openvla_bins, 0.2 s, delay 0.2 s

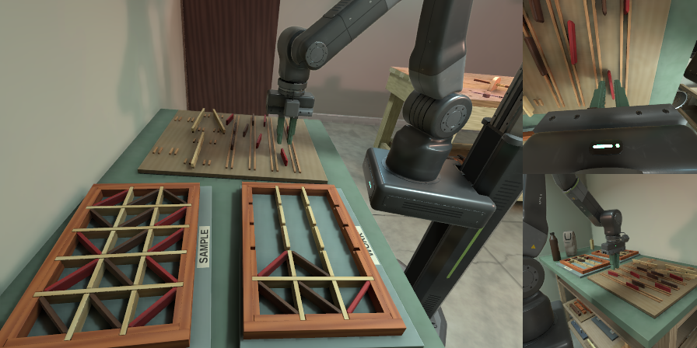R 61 -92 729, -8 85 53, 100 4 9, 16. Camera 368, 8 -84 -53

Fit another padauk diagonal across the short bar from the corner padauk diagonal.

128 130 126 128 127 127 36
